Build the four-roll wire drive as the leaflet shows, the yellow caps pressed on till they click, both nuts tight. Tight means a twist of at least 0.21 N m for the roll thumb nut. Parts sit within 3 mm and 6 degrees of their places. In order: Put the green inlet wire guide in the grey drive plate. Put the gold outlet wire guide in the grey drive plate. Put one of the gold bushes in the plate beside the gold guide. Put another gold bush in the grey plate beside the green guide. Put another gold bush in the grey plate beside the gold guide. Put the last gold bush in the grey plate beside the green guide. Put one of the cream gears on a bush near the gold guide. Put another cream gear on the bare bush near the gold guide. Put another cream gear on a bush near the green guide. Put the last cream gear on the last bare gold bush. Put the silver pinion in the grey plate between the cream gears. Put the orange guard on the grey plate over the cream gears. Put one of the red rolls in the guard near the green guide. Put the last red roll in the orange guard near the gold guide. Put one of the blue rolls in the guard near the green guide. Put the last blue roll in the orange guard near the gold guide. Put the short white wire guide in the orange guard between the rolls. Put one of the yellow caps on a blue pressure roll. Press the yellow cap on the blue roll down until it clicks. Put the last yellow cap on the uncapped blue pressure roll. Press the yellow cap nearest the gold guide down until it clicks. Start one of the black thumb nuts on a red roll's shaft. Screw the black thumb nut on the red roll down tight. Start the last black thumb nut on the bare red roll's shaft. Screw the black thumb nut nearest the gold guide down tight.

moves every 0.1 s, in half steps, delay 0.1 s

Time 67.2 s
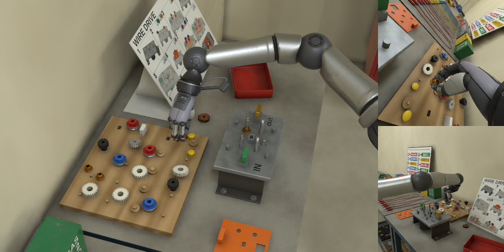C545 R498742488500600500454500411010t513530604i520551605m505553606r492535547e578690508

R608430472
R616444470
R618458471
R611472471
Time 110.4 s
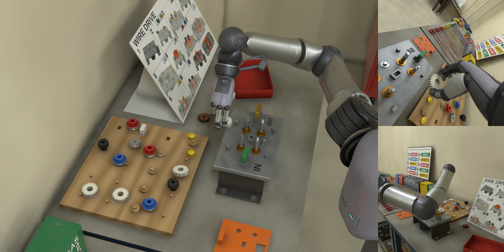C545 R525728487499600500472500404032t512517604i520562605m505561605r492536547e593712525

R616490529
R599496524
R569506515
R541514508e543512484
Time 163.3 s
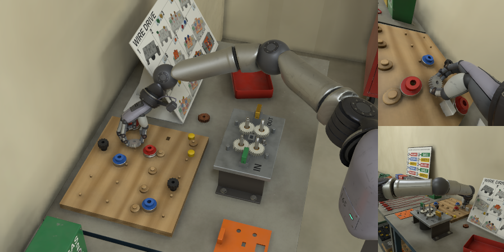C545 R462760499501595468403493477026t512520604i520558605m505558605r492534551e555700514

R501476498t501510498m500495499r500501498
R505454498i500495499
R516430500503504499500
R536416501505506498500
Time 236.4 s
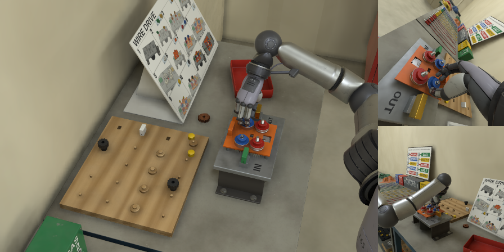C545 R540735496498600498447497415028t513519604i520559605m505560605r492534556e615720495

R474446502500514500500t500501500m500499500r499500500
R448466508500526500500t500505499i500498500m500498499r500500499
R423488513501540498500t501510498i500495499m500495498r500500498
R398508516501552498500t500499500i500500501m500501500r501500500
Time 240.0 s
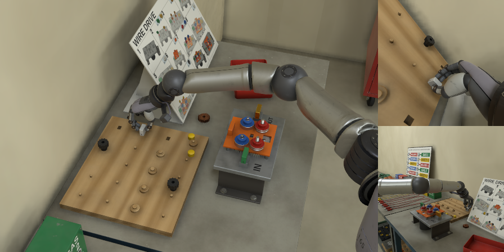C545 R467759511500600500404500528015t513527603i520554605m505555604r492534555e562701490

Rt500500501i500498500m500497500
Rt500501501i500496500m500496500
Rt500505500m500495500
Ri500496500m500495500
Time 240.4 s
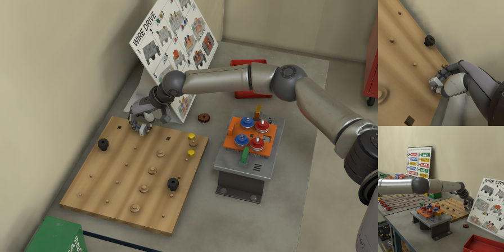C545 R467760511500600500404500528014t513526604i520552605m505553605r492534556e562701489

Rt500504499i500499500m500499500r500500499
Rt501510497i499497499m500497498r500500498
Rt502516494i499494498m499494497r500500497
Ri499493497m499493496
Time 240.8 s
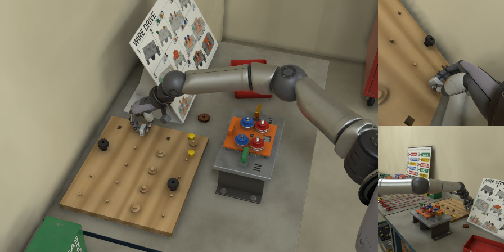C545 R467760511500600500404500528010t513528605i520550605m505551605r492534555e562701489

Rt501515494i499491497m499492497r500500498
Rr500500498
Rr500500498
Rr500500498
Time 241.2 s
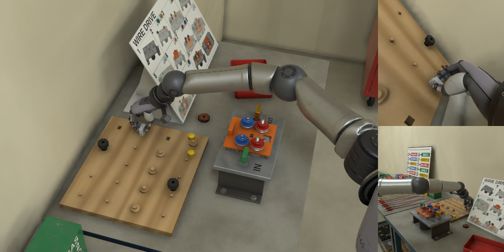C545 R467760511500600500404500528007t513530604i520550605m505550605r492534552e562701489

hold
Rr500500498
R503494499
R503474499
R504450497r500501498
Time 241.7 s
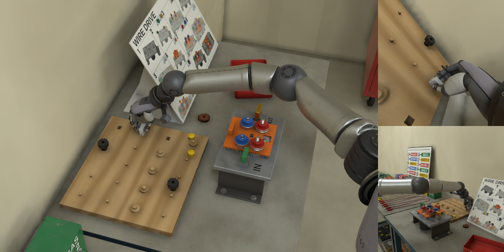C545 R467759511500600500404500529007t513530604i520550605m505550605r492534549e562701489

R511422492
R525404488
R553406481
R580420473r500501499
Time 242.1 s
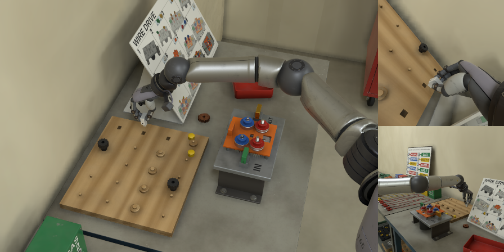C545 R469748510500600500404500528007t513530604i520550605m505550605r492535548e565698491

R603436465
R614446462
R619452460
R619454460501502498500e594548512
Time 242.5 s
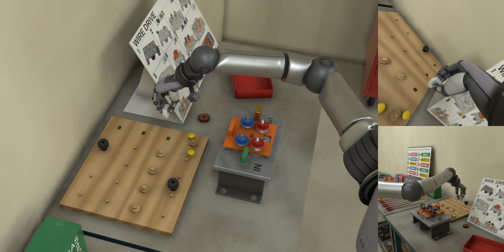C545 R488735504499600500404499529007t513530604i520550605m505550605r492536547e582702497

R620458458
R620462458
R622466459
R622472459
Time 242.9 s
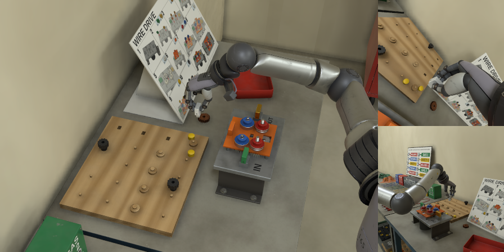C545 R509727497499600501404499530007t513530604i520550605m505550605r492536547e599711499

R625478458
R623484457
R610490460
R593498466
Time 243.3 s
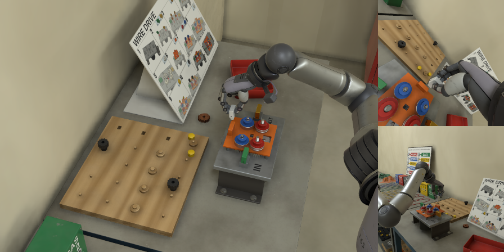C545 R528724491499600501405499530007t513530604i520550605m505550605r492536547e613720495

R562512477
R534524487
R513522493
hold
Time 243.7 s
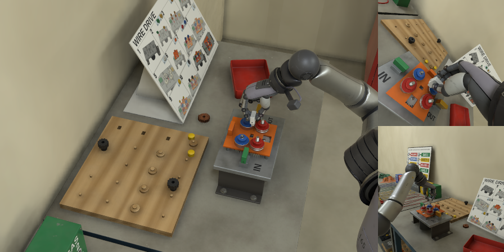C545 R541725487499600501405499530007t513530604i520550605m505550605r492536547e623726490

R499504497
hold
hold
hold
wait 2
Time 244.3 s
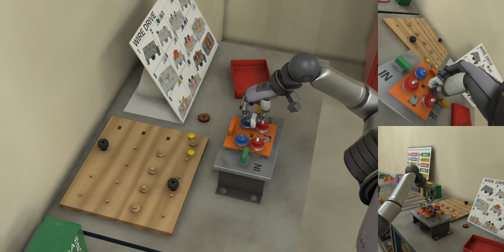C545 R542727486500600500404500529007t513530604i520550605m505550605r492536547e624727489

R496500498
hold
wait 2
R499498497t501514495i498491496m500492496
hold
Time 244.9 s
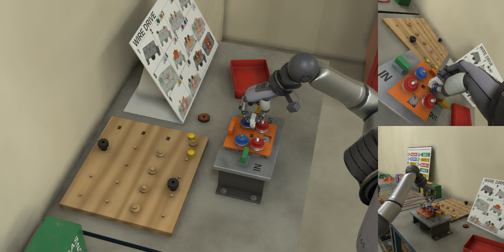C545 R542727486500600500404500529007t513530604i520550605m505550605r492536547e624727489

hold
R499500497501500503500
R501502498501498507500
R501504498501498510500
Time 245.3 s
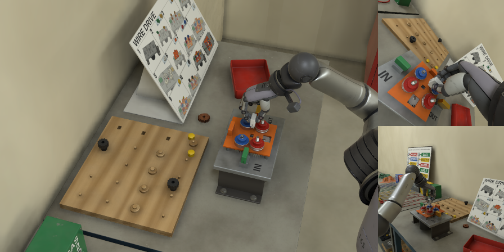C545 R541727486499600500404499529007t512530604i519549604m505549605r492536547e624727489

R504508497501498510500
R502516496502498508500e515524481
R502526496
R499532497501500503500
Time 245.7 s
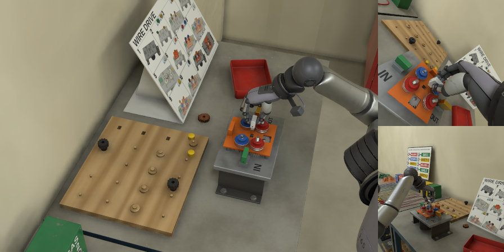C545 R542729486493600501404493528007t512530604i519549604m505549605r492536547e627730486

R498534499
R499526497
R499516497
R499508497
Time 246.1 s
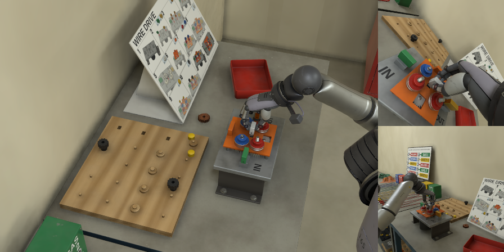C545 R542735486493600501404493528007t512530604i519549604m505549605r492536547e630733483

R498506499
R498506499
hold
R499502497
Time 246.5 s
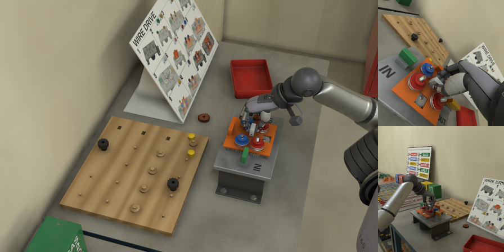C545 R542736486493600501404493528007t512530604i519549604m505549604r492536547e631733483

hold
R499500497
hold
hold
R498508499
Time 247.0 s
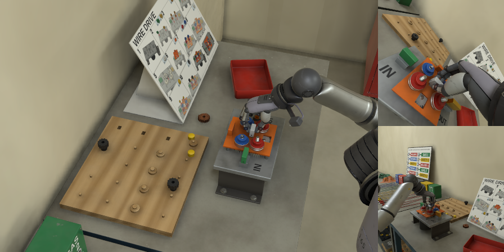C545 R542736486493600501404493528007t512530604i519549604m505549604r492536547e631734482

R498514499t501512496i499494498m500495498
R498514499t500504499i500498499m500498499
Rt500499500i500501500m500501500
Rt500498500i500502500m500502500
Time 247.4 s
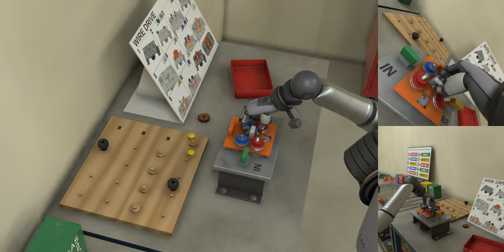C545 R542738486493600501404493528008t512529604i519550605m505550605r492536547e632734482

R499500497t500497500i500503500m500503500
hold
hold
Rt500498500m500501500r500499504
Rm500501500r500498505
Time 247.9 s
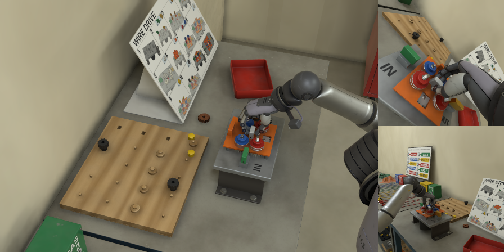C545 R542739486493600501404493528014t512526604i519553605m505553605r492536547e632734481

Ri500501500r500498506
Rr500499505
Rr500500504
hold
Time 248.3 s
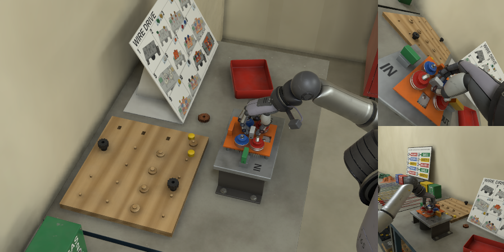C545 R542739486493600501404493528017t512525604i519554605m505554605r492534553e632734481

hold
R499478497
R498458499
R491440500500498500500e463482530
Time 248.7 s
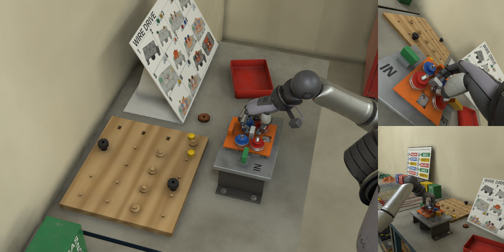C545 R542738486493600501404493528017t512525604i519554605m505554605r492534555e632734482

R482438499500496500500t500495500i500505500m500505500
R459454501501490498500t500493500i500507500m500507500
R436478502500486496500
R409502505501478494500
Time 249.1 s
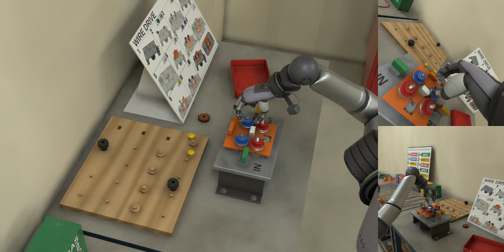C545 R538727487493600501403493525026t512520604i519559605m505559605r492534555e625730488

R392520506501474494500
R387534507501474494500
R388548505500474496500
R397564506500476496500
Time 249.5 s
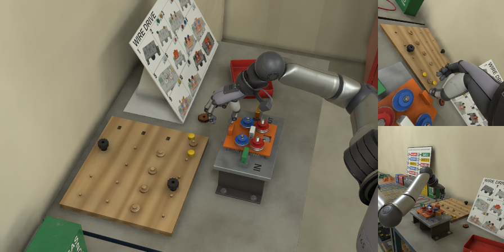C545 R519731488498600500401498510030t512518604i519561605m505561605r492534555e612721495

R409578505501478498500
R431588506501484498500
R452588504500488500500
R475578500
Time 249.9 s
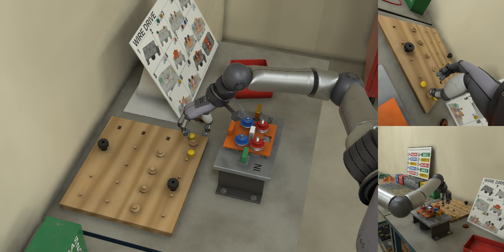C545 R505743489500600500400500498031t512518604i519561605m505561605r492534555e601714498

R489560499
R498536499
hold
hold
